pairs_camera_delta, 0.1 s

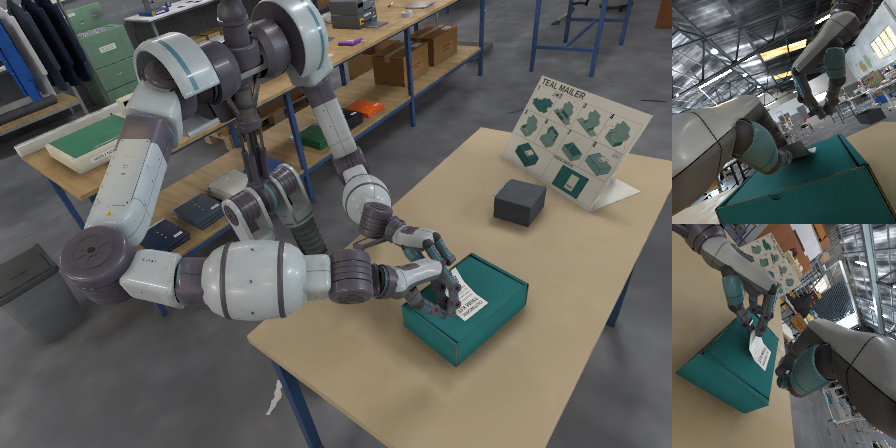R 224 178 909, 57 73 37, 71 -66 22, 0, tips 21 51 152, 30 65 155, 6 63 154. L 262 129 1023, 58 80 -14, -37 41 83, 0, tips 22 -50 152, 26 -65 155, 9 -56 79. Base. Camera 1673, -17 -78 -60

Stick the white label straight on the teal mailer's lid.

R: position x=+0 y=+1 z=+0 grip=+1 thumb thumb_x=+1 thumb_y=+2 thumb_z=+0 index index_x=+0 index_y=-2 index_z=+0 middle middle_x=+0 middle_y=+0 middle_z=+0 | L: position x=+3 y=+3 z=-5 rotation rx=-0.4 ry=-2.0 rz=-1.5 thumb thumb_x=+2 thumb_y=-9 thumb_z=-3 index index_x=+2 index_y=+11 index_z=-4 middle middle_x=+0 middle_y=+0 middle_z=+1
